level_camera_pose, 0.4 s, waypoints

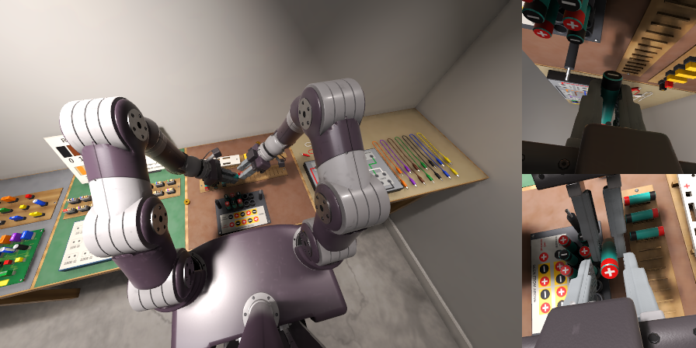R -73 582 366, -69 71 -17, -23 0 97, 30. L -112 612 357, 69 71 16, -23 0 97, 17. Base. Camera 742, 0 85 52, 100 0 0
R482645342431571483477500597030 L472653339569571516477500597017 B500500500

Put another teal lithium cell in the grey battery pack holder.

R480648341431571484477500597030 L472653339569571516477500597014
